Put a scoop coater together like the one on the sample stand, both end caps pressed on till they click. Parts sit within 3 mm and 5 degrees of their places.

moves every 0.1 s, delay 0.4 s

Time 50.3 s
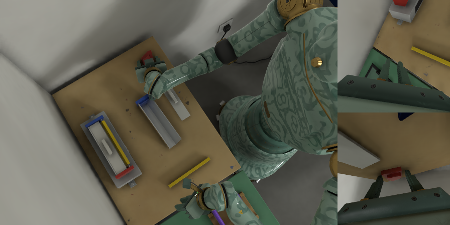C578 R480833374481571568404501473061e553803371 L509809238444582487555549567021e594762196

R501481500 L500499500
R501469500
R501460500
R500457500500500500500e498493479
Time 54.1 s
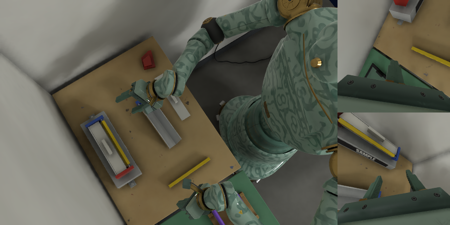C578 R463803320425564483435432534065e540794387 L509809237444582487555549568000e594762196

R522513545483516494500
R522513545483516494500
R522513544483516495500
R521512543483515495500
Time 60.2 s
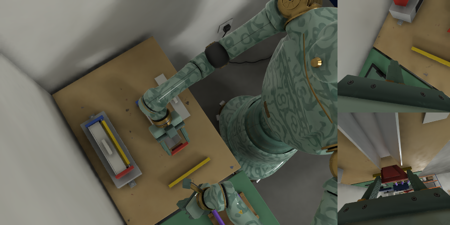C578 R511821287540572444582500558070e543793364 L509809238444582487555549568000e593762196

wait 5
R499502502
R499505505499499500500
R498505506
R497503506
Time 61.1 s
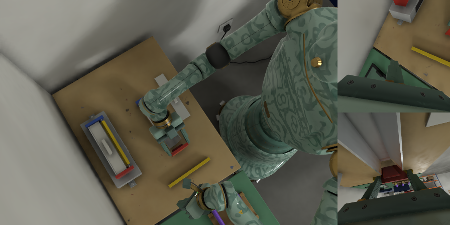C578 R511824287540572443582500557070e544794364 L509809237444582487555549568000e594762196

R496501506
R496500506
R497500505
R498500504
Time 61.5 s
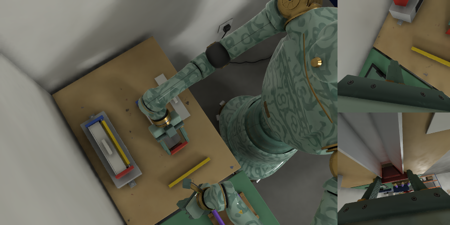C578 R510825288540572443581500558070e544794364 L509809238444582487555549568000e594762196

hold
R500499501
hold
hold
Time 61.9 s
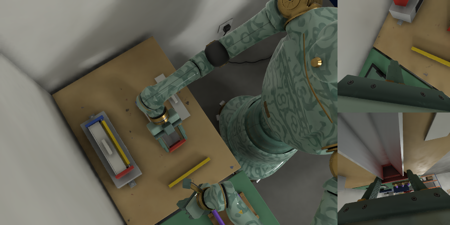C578 R508826290540572443581500558070e543794366 L509809238444582487555549568000e594762196

R500499500500500500513
hold
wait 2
R499494504 L501501509502502500500
R495484509 L502504524505506499500
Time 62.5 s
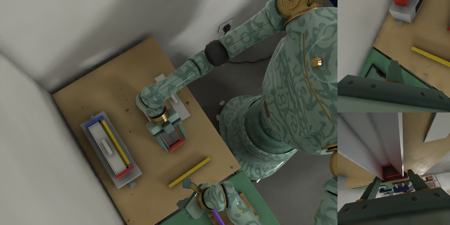C578 R508826291540572443581500558083e543793366 L509809238444582487555549568000e594762196

R489475517500501502500 L503507540507509498500
R483473525500501506500e491495517 L504509552510512498500
R478474532500502510500e493497522 L504509556511513498500
R474478537501503515500e495499526 L505508555511513498500
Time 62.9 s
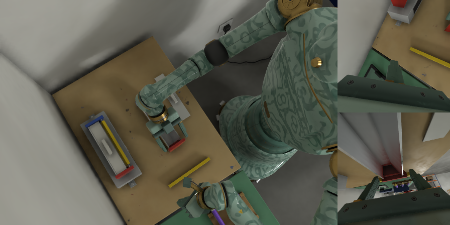C578 R507824292540572443581500558083e543793366 L509810240444582490557547568000e593762196

R471484540501504517500e498502528 L504507549509512499500
R469490542501504519500e502504527 L504506541508510499500
R469496543502504519500e505506525 L503505531506508500500
R469501544503504519500e508507523 L503503521505505500500
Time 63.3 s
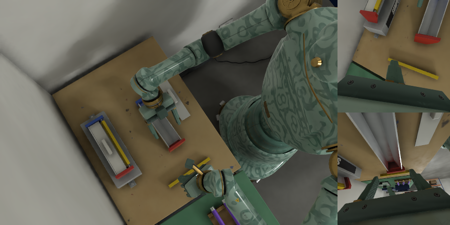C578 R499813303531576442582509556083e539791374 L510813262446584511569536562000e588767200

R470506543503504518500e510508519 L502501512503503500500
R473511539503503517500e512510515 L501499505
R477514533503503514500
R481513526503502512500 L500500500
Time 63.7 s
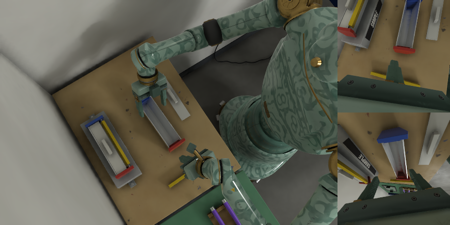C578 R486810321505582443580531551083e540793385 L511816278450582526578529556000e584772205

R486509520502502509500
R491506514502502506500
R495503509501501504500
R498502503
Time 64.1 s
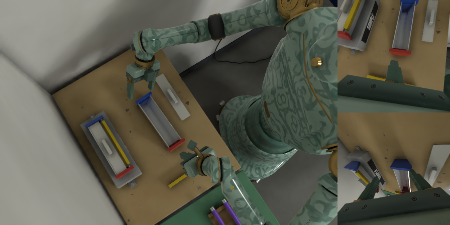C578 R474815336484583446573547549083e544797392 L512816280450582529579528555000e583773206

hold
hold
hold
hold
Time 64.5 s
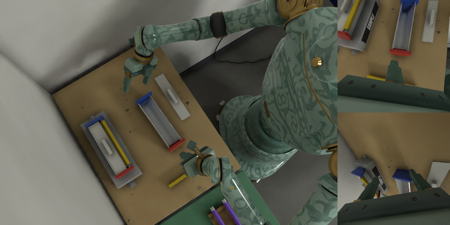C578 R471817342476582448570552549083e546798395 L512816280450582529579528555000e583773206

R500499500500500500460
R500499500500500500460
R501499500500500500460
R501500500500500500460
R501500501500500500462
hold
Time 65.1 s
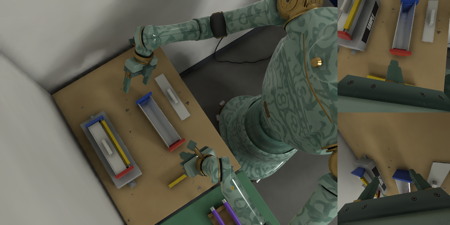C578 R471817341476582448570552549078e546798395 L512816280450582529579528555000e583773206

hold
hold
R501511498 L500511502
R502523496 L498523505
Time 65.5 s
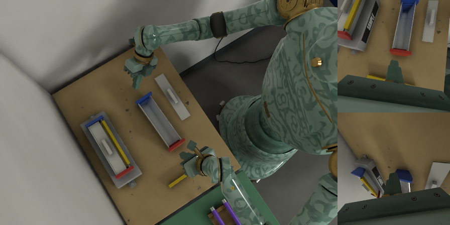C578 R471817341476582448570552549000e546798395 L512816280450582529579528555000e583773206

R503529495501499500500 L497530507
R503527494 L497527508
R506518491 L495518510
R508507489 L493508512
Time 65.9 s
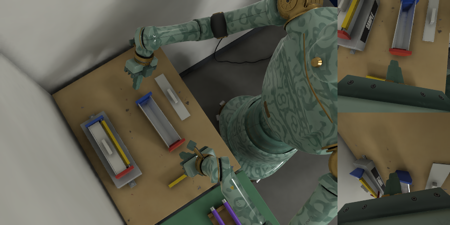C578 R471821341476582448570552549000e547799395 L511820280450582529579528555000e583773207

R507501490 L494502511
R505500493 L496500507
R504499495 L497499506
R504499495 L497499505
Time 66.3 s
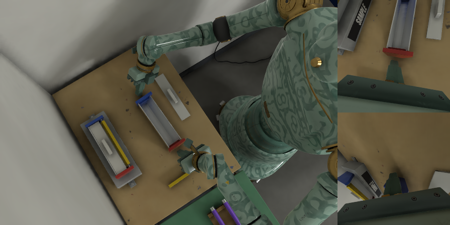C578 R473830338476582448570551550000e550802393 L509829284450582529579528555000e582780211

R505499494 L496498506
R506500492 L496498508
R505500491 L496498508
R505500491
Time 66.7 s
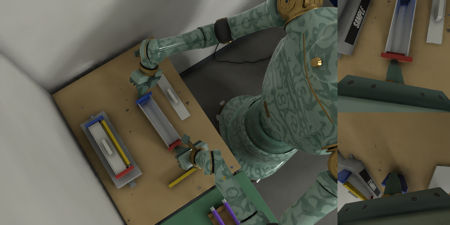C578 R474830336476582449570551550000e552803392 L507830287450582528579528555000e580781214

hold
hold
R507500489 L496497510
R508500487 L495497512
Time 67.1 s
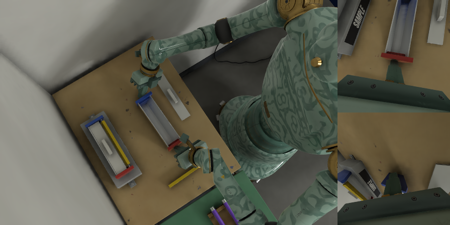C578 R475830336475583450570551550000e552803391 L507830287451583527578529555000e579781215

R509500485e504504492 L494497513
R510500484 L493497515
R510500483
hold
hold
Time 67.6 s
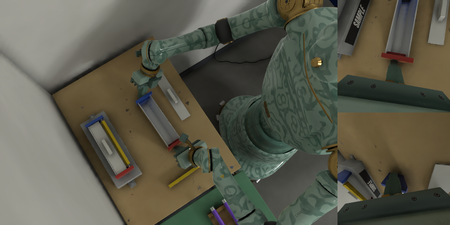C578 R475830336474583451570551550000e552804391 L506830287451583526578529555000e578781215

R504500491 L501496507e502499498
R498498499 L506494499e508496490
R494485506 L508485494
R492471514500500500500 L508474493
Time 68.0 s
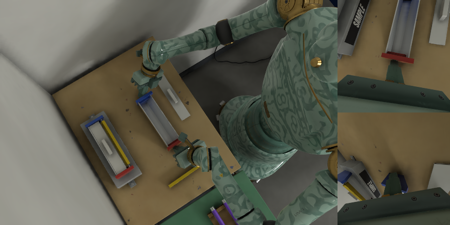C578 R475830336473584453570551550000e553804391 L506830287452584525578529555000e577781216

R492459519506505505500 L504466509503501499500
R491455525511509509500 L501466528504501496500
R491455529514512512500 L499472543505501494500
R491459530516513512500 L497479550505502493500
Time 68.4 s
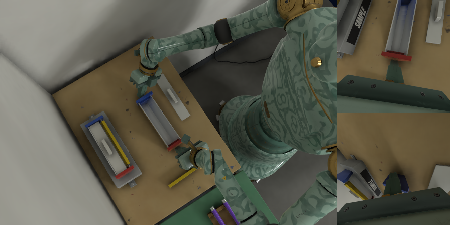C578 R474828337476583449570551550000e551803391 L508827286451582528579528555000e579779213

R493466525514511511500e492492502 L497489552506502493500
R494472520512509509500 L497496552506502493500
R496480514508507506500 L498503550505501493500
R498486510506505504500 L498506547505501494500
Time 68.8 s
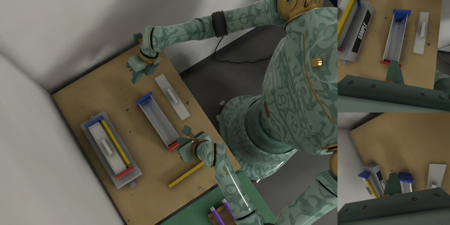C578 R470810347460585465569553549000e547798397 L509814296455583533580522555000e572774216

R499492505 L499507539505501495500
R500497502501500501500 L499507530504501497500
L499505521502501498500
L500503515502501498500
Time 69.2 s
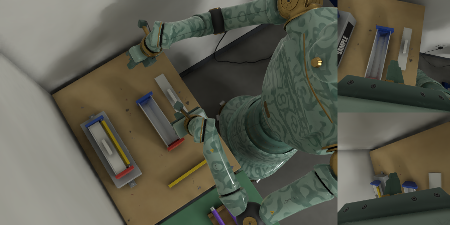C578 R467798355446583486569554549000e544795397 L507812317465584540583509555000e561774232

L500501507
hold
hold
hold
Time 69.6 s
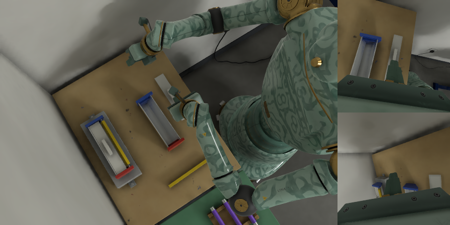C578 R466796357444582489569554549000e543795397 L506815331470584545584501554000e557777243

hold
L500500500500500500534
hold
hold
L501499500
